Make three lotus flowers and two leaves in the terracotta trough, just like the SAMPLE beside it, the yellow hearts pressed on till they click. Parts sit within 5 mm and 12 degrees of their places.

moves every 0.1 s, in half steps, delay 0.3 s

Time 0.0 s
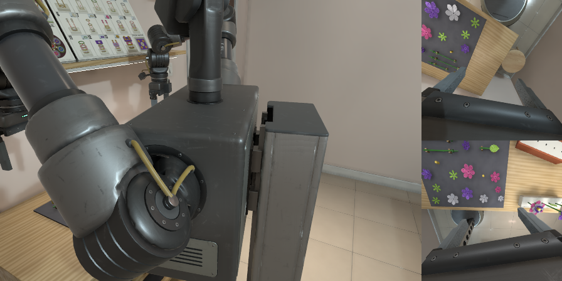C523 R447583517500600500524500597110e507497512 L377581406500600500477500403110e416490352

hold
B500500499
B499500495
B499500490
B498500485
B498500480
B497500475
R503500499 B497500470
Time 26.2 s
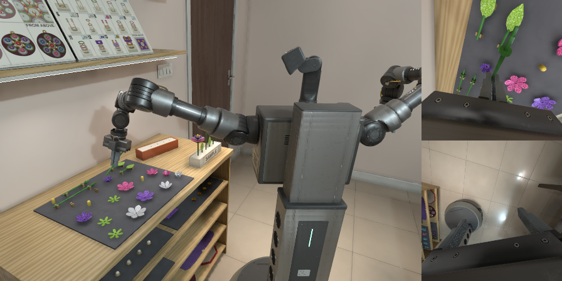C523 R719622567500600500600500499110e728537507 L392644520478597491595519475004e438556478

L555478604537488497500
L555478604536488495500
L553478605536488495500
L554480607536488495500e482540518
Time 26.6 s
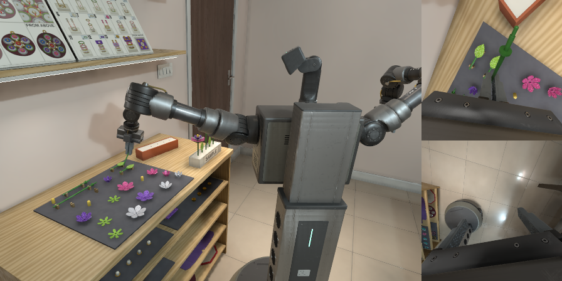C523 R719622567500600500600500499110e728537507 L403640542480597514597522489004e437559476

L553482605534488496500
L553482605536488495500
L551484606536488495500
L551486606536490495500
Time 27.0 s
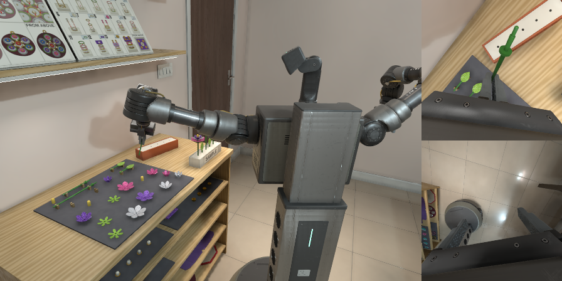C523 R719622567500600500600500499110e728537507 L414636563480591536598520503004e434565478

L552488608536490495500
L552492608536490495500
L549496606536490493500
L546502601536490493500
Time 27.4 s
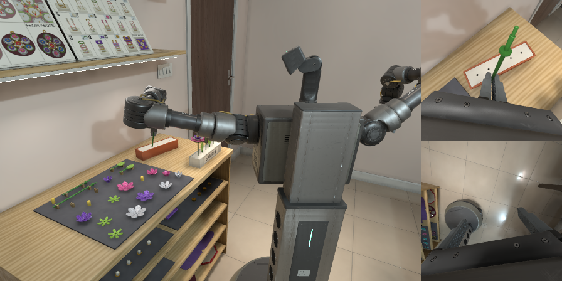C523 R719622567500600500600500499110e728537507 L425633585479581556598514515004e431574486

L540508588532492494500
L529518560522494497500
L514524533512496498500
L505518511
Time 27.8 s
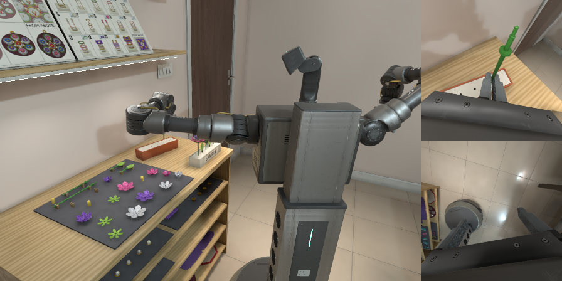C523 R719622567500600500600500499110e728537507 L435632606478565572597504525004e428586498

L501508502
hold
hold
hold
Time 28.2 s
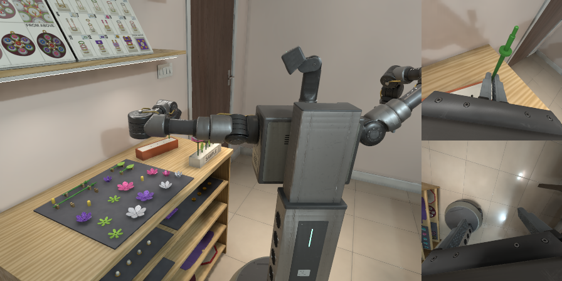C523 R719622567500600500600500499110e728537507 L439635615477558578596500528004e428591504

L499502498
L501506496
L500508494
L501510496
L499512498
L500512500
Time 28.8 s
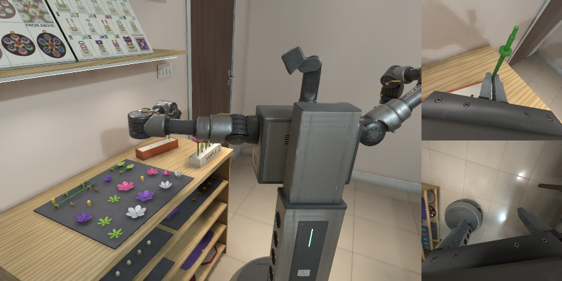C523 R719622567500600500600500499110e728537507 L439636615477558578596500528004e428591503

L500512500
L500512500
L500512500
L499512498
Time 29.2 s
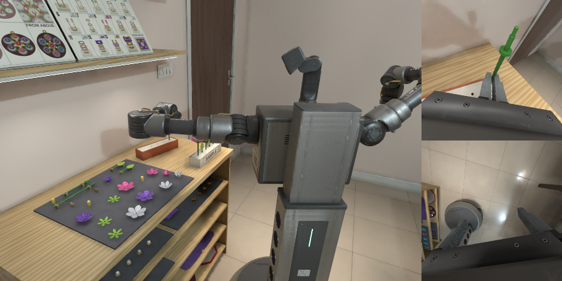C523 R719622567500600500600500499110e728537507 L439638614477558578596500528004e428591503

L500512500
L500512500
L500512500
L500512500
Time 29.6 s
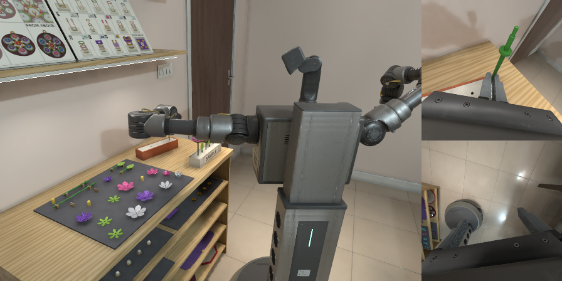C523 R719622567500600500600500499110e728537507 L439641614477558578596500528004e428591503

L500512500
L500512500
L500512500
L500512500
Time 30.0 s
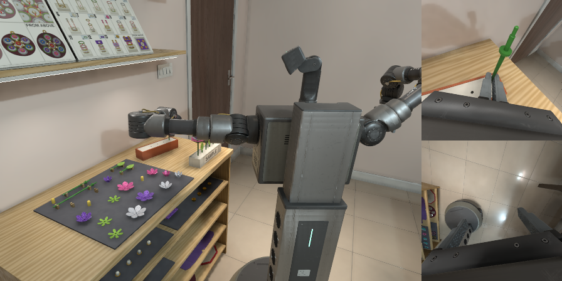C523 R719622567500600500600500499110e728537507 L439643614477558578596500528004e428591503

L500512500
L500512500
L500500500
hold
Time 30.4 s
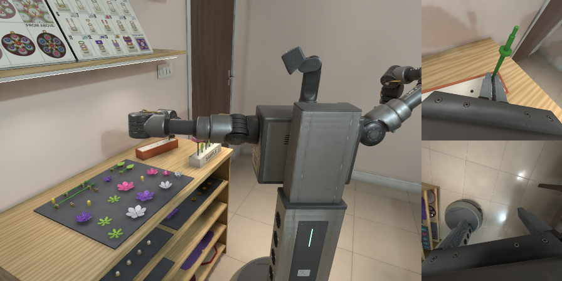C523 R719622567500600500600500499110e728537507 L439646614477558578596500528004e428592503

hold
hold
hold
hold
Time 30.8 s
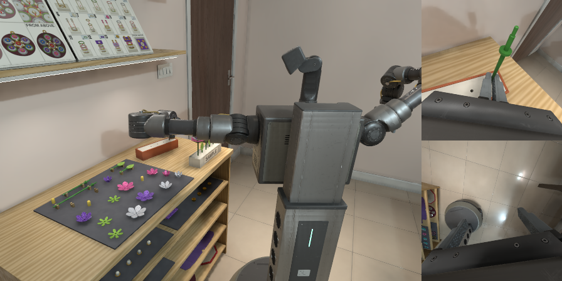C523 R719622567500600500600500499110e728537507 L439646614477558578596500528004e428592503

L500500500500500500517
hold
hold
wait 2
L503492489
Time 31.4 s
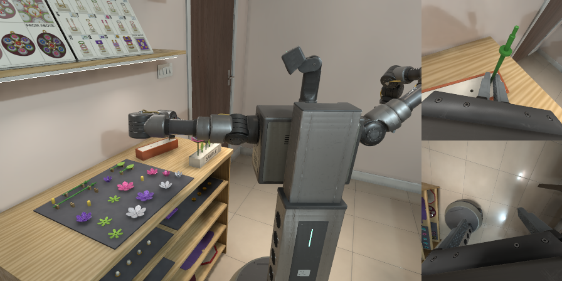C523 R719622567500600500600500499110e728537507 L439646614477558578596500528015e428592503

L508480472
L506468446498502501500
L499464423492504502500
L478476406480506504500
